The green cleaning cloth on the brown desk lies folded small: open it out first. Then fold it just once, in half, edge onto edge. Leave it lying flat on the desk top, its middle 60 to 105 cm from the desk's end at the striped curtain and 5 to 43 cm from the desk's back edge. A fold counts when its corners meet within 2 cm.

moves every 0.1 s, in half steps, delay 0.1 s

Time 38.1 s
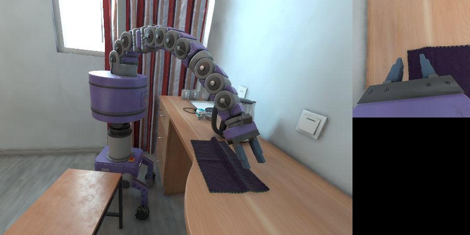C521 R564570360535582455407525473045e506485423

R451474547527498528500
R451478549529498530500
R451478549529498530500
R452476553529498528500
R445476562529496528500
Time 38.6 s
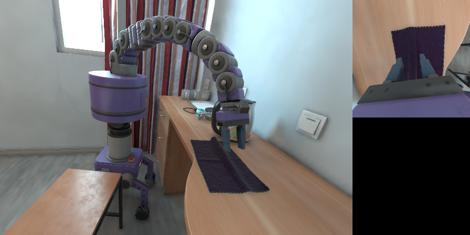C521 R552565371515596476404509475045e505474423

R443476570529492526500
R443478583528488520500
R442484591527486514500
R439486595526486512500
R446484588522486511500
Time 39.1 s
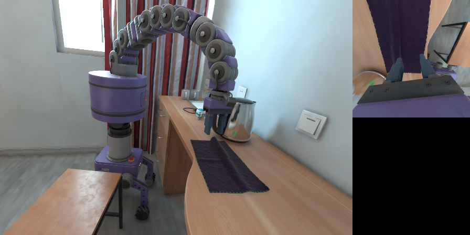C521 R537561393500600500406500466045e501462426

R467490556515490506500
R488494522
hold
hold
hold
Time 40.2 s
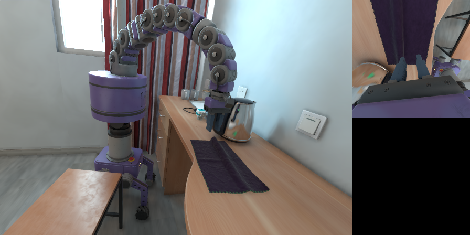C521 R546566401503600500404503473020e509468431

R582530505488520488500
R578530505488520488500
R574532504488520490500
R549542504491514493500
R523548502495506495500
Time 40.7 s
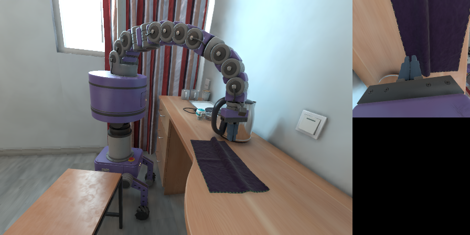C521 R567576401510599489401509490006e519483437

R506530501
hold
hold
R496498503
hold
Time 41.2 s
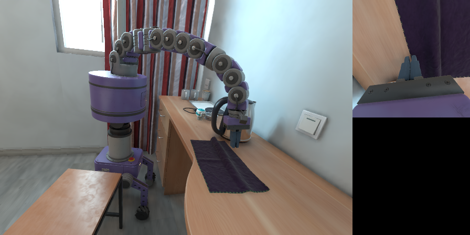C521 R569581401512599488401511491006e519486437

hold
R498510502
R498524502
R498526500
R498514500
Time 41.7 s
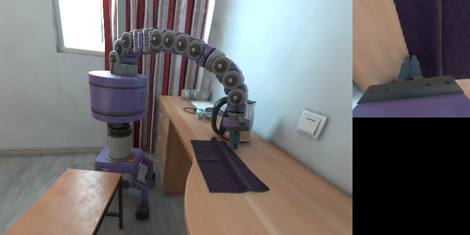C521 R569586401511599488401510491006e520491437

R500502500
hold
R500498500498500500497
hold
R500498502500500498505
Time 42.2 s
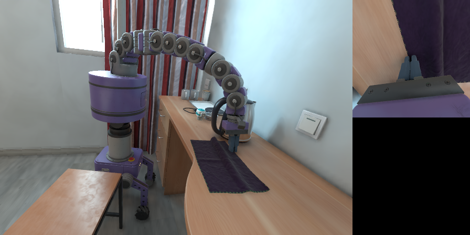C521 R569587401511599487401510491000e520491437

R500498502
hold
R498500500500500500497
hold
R500498500498500500506
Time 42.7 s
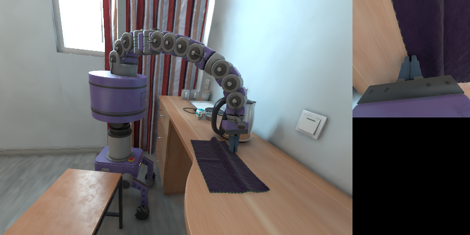C521 R569587401511599488401510492000e520491436

hold
R500498502500500498500
hold
hold
R500494500
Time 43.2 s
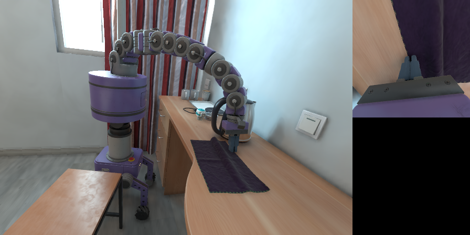C521 R569587401512599487401511492005e520491437

R500492500
hold
R498492502
hold
hold
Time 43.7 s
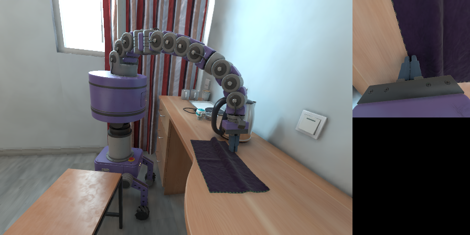C521 R569586401512598487401511491006e520490437

hold
R498498500
hold
R498498502
hold
hold
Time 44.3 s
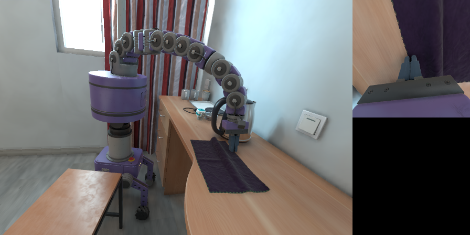C521 R569586401512598487401511491006e520490437

hold
R500498500
R498500500
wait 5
R500496502
hold
hold
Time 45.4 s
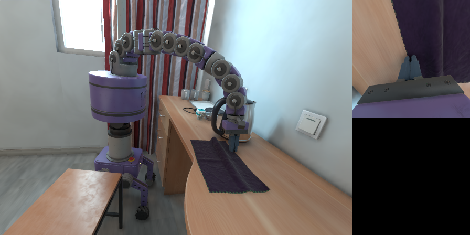C521 R569587401512599487401511492006e520491437

hold
R507496503
R515496504
R519498505
R517496505
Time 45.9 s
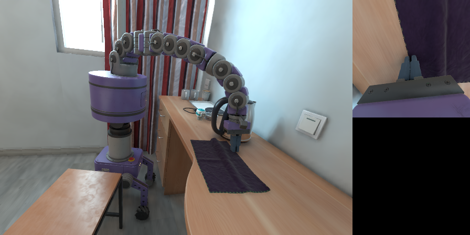C521 R572586402512598487401511491006e521493437

R513488504
R506474501
R490454491498500500500
R474442478494500503500
R459442458491498506500
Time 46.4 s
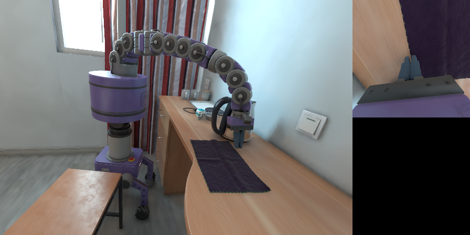C521 R571577398511598484401509491006e521487437

R444450444489498506500
R437454438489500506500
R439450437487500506500
R439458437487498506500
R440462433487496504500
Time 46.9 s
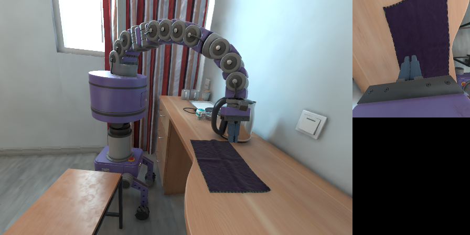C521 R556566383506596474401503489006e512474432

R441464427484496503500
R445468426484496501500
R445472424484494501500
R448472430486494500500
R469480459490498500500
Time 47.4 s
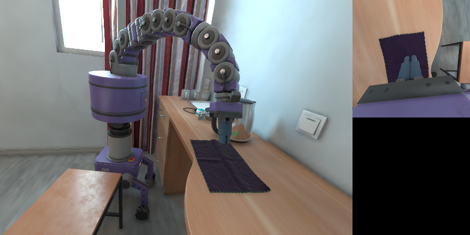C521 R540558361507592461401500484006e502468424

R488490490
hold
hold
hold
hold
R497522472496498499521
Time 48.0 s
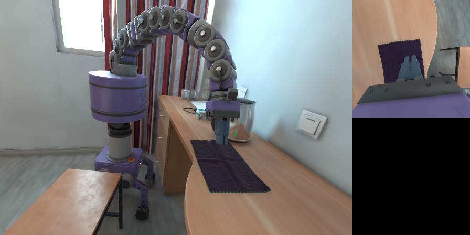C521 R540558360506591460401500484006e501467423

R494550440492498499500
R492564428491498497500
R493560432491498497500
R491560449491498497500
R494560466
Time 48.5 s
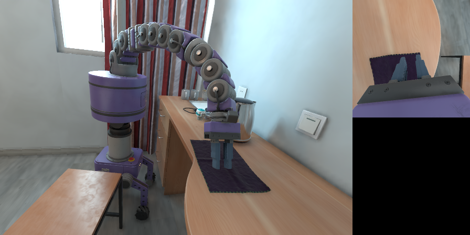C521 R539574344508589454402500482027e500488414

R497556484496500499500
R499546494
R496536503
R498520502
R498506502
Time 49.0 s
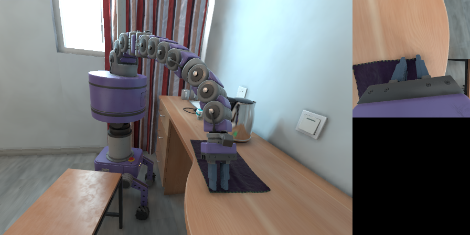C521 R538586342508588453402500482027e501500413

R498502502
hold
hold
R498502502500500500497
hold
R498502502502500500497
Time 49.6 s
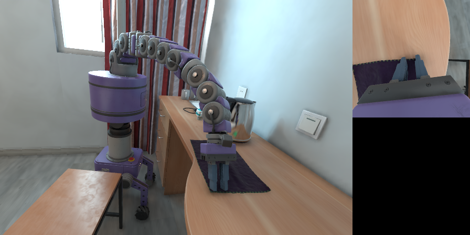C521 R538586342509587452402500482021e501500413

hold
R496502501500500500497
hold
R498502500500500500497
hold
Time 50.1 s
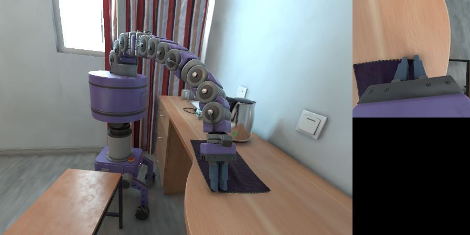C521 R538586342509587452402501482016e500500413

R496502503500500502497
hold
R496502503500500500497
hold
R498502500502500500497
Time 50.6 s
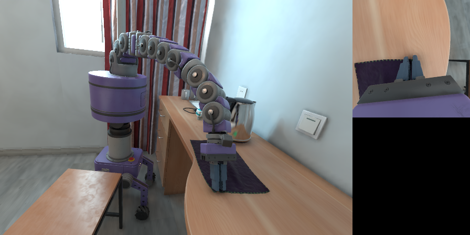C521 R538586342509587452402500482007e500500413

hold
R496502503500500500497
hold
hold
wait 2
R496502501502500502507
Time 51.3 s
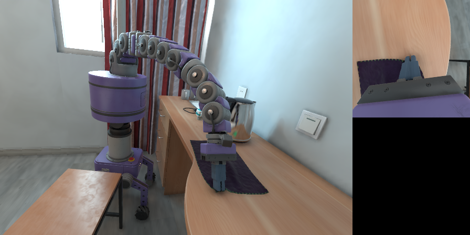C521 R539586342510587452402501482003e500500413

hold
hold
R495494505
R496478511
R496464513
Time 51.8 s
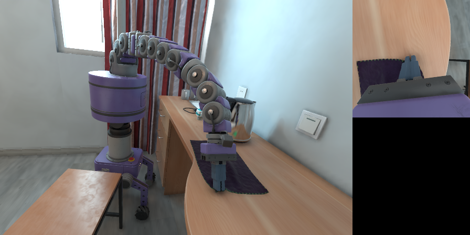C521 R538585342509588453402500482003e500498413

R494458515
R496468513e508474509
R499480506
R499494504
hold
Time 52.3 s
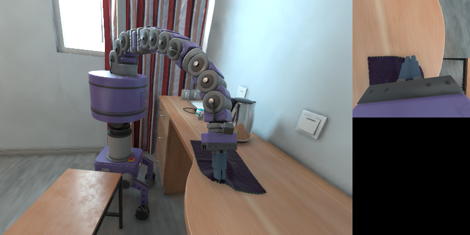C521 R538578344509588453402500482003e501491415

R498496502
hold
hold
hold
R487462516500502500500
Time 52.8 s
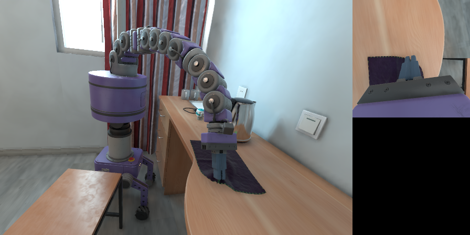C521 R538578345509588453402500482003e501491415

R475430535500504500500
R477420555500504500500
R481434568500504502500
R485450582500504502500
R489464589
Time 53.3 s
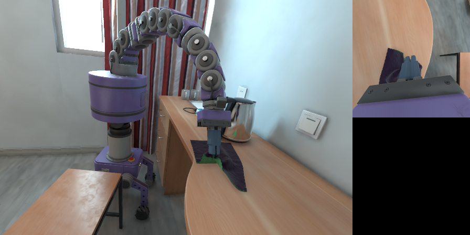C521 R533562362507588452401500485003e498467425

R489482593502504502500
R487494593
R487510589502502500500
R488520583502502500500
R488534575
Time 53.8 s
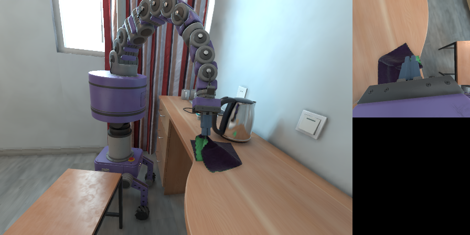C521 R530564386506588453401500487003e501459441

R493538566502502500500
R493542554502504500500
R490542540
R495542529
R496540523
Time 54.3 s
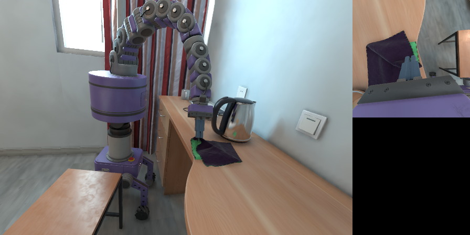C521 R529575397505588453401500489003e507467451

R497538521
R497534519
R498518511
hold
R498496502
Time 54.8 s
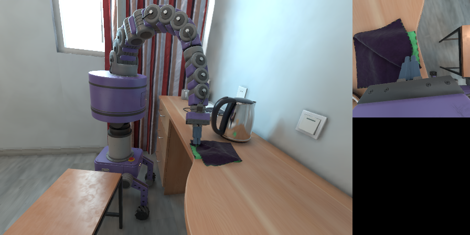C521 R529582400505588453401500489003e508473453

hold
hold
R498496500
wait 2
R502496502
R506496501
hold
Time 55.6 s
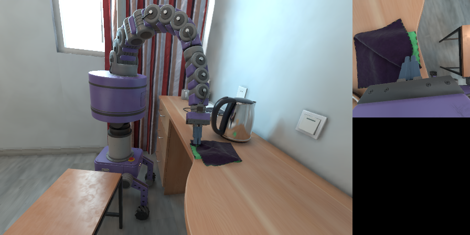C521 R530582400505588453401500489003e509473453

R500498502
hold
hold
R498496502500500500521
hold
hold
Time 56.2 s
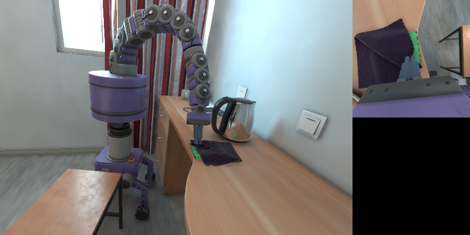C521 R530582400505588453401500489012e509473453

hold
hold
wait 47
R498492500
R500470498
R501446496502498500500
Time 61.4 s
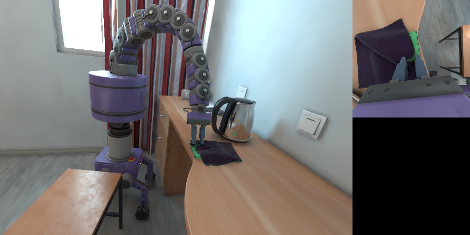C521 R530580400505588454401500489024e508471453

R509446480508492501500
R516458461515488504500e475466423
R516470449519484505500e471482414
R515474445519482505500
R518474438519480505500
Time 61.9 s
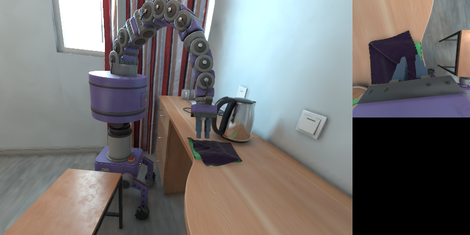C521 R533570390507593465402499479024e501463435

R516476437521480505500e492522439
R515476443519480505500e503522445
R513482467512486502500
hold
hold
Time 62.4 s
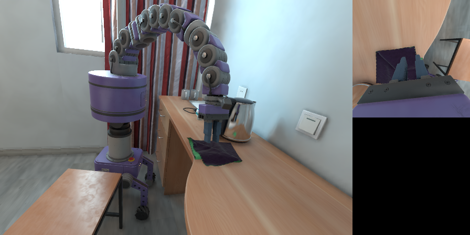C521 R537565377507598482406500465024e500466424

hold
hold
hold
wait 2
R500498500
hold
